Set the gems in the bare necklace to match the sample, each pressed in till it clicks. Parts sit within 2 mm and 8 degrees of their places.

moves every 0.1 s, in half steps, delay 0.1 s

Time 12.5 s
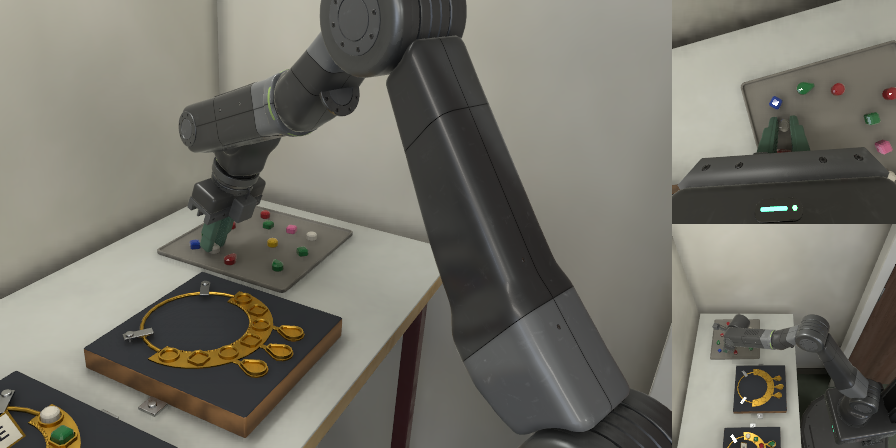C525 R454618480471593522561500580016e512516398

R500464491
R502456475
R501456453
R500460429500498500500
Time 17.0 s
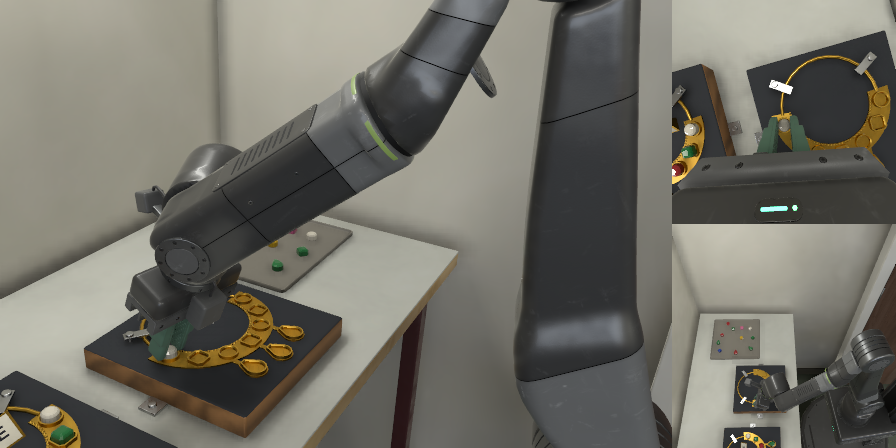C525 R455611400470593523562500579016e531495354

R501494502
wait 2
R501496502
R501498502503500501510
R499498503503500501506
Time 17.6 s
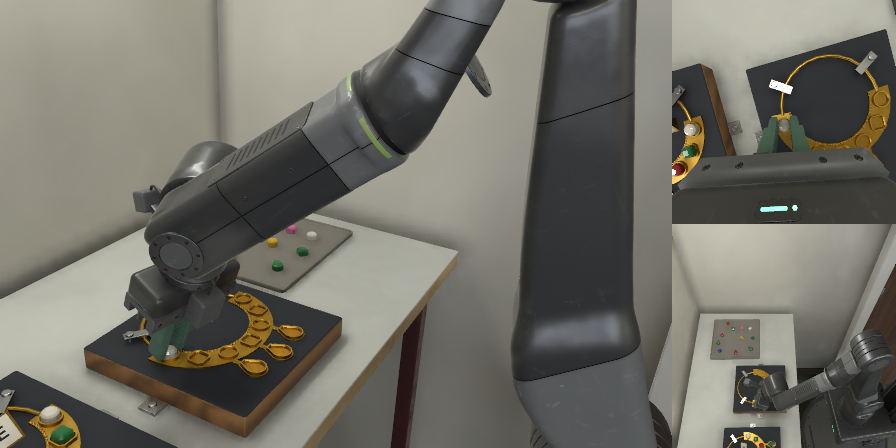C525 R455611400471593523562500578016e531495354

R499498503500500500500
hold
hold
R502500499
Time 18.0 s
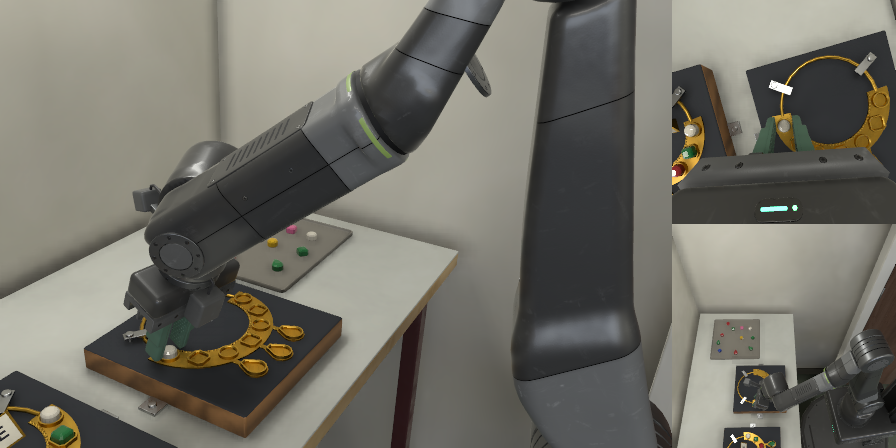C525 R455611401471593523562500578022e531495354

R502498499
R502490499
R501484502
R504480514
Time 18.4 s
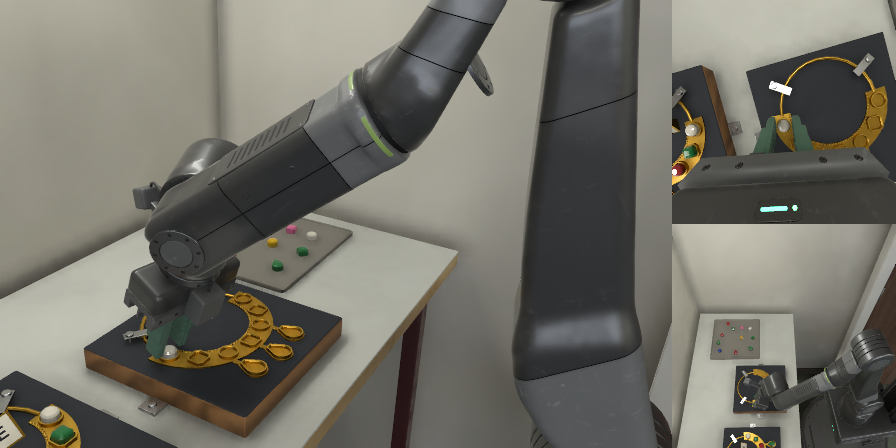C525 R455610401471593523562500578022e532495354

R507478530500498500503
R512482560500496500500
R516486587500494500500
R521492607500494500500
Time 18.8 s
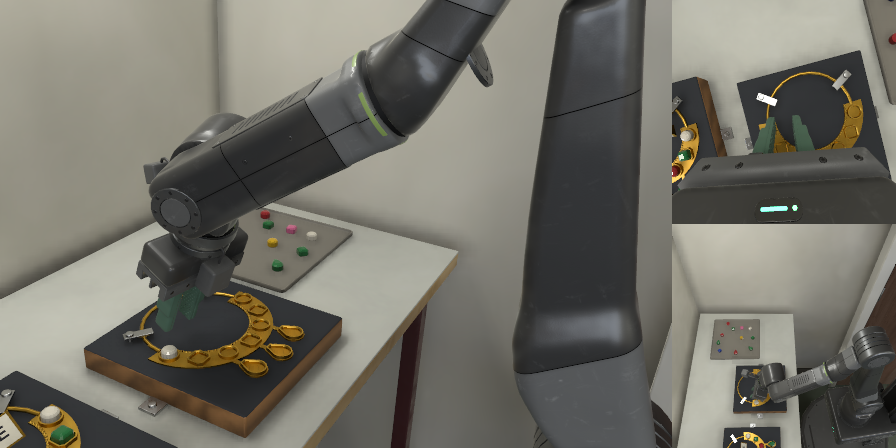C525 R456606411471593522560500580025e534494355

R523494617500492500500
R522496620502492499500
R522498620502492499500
R524500619502492499500
